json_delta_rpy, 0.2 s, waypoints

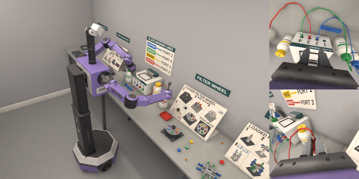R 555 -443 198, 66 65 -37, 70 -71 1, 14. L 445 -86 222, 38 -1 -93, 2 100 0, 30. Base. Camera -521 -1342 1108, 51 65 -56, 81 -59 5

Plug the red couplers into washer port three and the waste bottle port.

{"right": {"position": {"x": 0.7, "y": -0.7, "z": -5.7}, "rotation": {"roll": -0.2, "pitch": 0.5, "yaw": 0.1}, "grip": 0.00}, "left": {"position": {"x": 0.1, "y": -0.3, "z": -0.1}, "rotation": {"roll": 0.1, "pitch": 0.0, "yaw": 0.0}}, "base": {"forward": 0.1, "left": 0.0, "turn_left": 0.0}}
